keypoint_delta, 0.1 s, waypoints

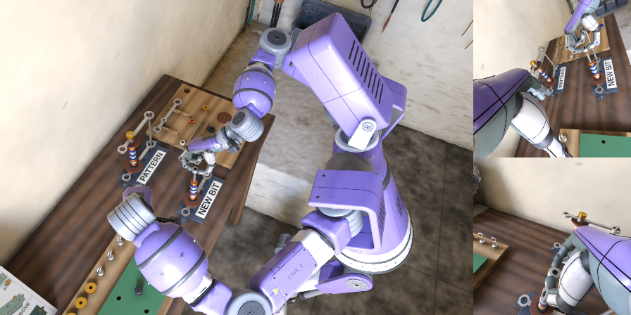R 4 966 685, -14 93 -35, -93 0 37, 6, tips 18 31 107, 18 61 108, 6 44 68, -10 42 59. L -107 890 484, 0 100 0, 15 0 -99, 96, tips 15 12 123, 21 -106 124, 4 -106 125, -13 -107 122. Base. Camera 1156, 10 78 61, 99 -13 0

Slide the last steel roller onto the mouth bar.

R500504500496500502504500498t500501499i501496498m500500499r500500500 L499500500501499501500499501 B500500500
